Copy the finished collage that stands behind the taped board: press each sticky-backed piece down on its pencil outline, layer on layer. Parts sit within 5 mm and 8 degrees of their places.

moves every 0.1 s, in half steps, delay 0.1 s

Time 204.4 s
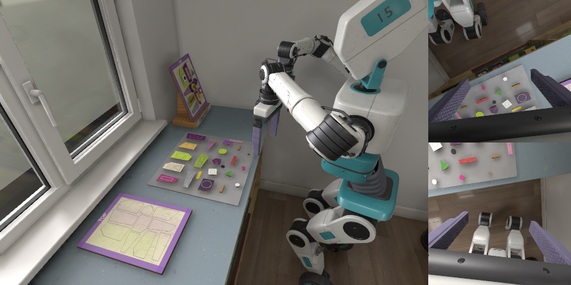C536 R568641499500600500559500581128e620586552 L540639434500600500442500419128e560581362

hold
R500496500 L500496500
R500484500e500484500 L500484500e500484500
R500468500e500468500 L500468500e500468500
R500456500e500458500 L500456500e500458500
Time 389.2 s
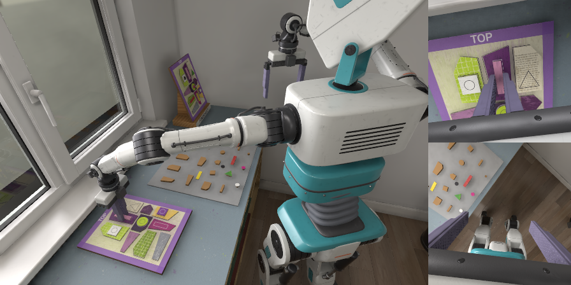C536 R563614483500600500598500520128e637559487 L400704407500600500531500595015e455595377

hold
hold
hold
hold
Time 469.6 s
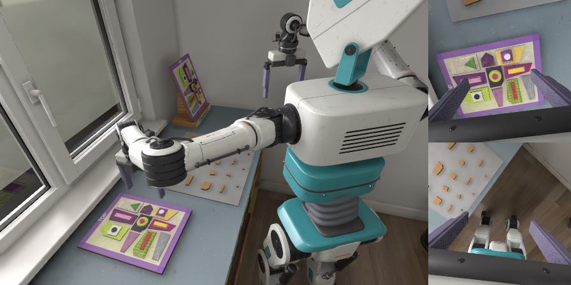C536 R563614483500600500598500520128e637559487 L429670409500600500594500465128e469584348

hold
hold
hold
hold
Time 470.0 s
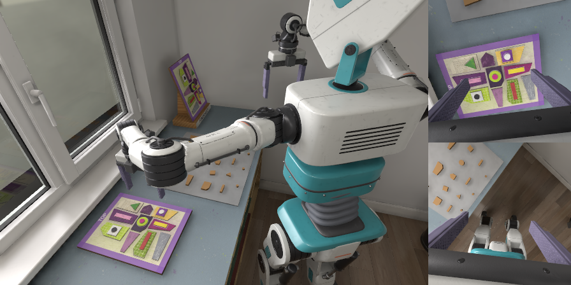C536 R563614483500600500598500520128e637559487 L429670409500600500594500465128e469584348

hold
hold
hold
hold
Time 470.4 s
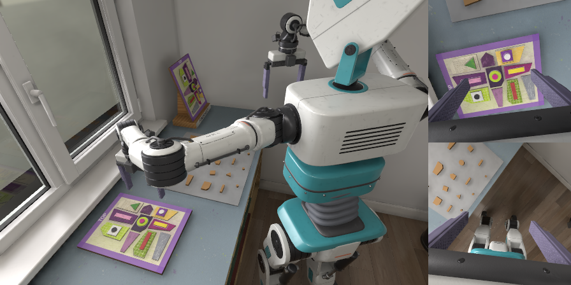C536 R563614483500600500598500520128e637559487 L429670409500600500594500465128e469584348

done
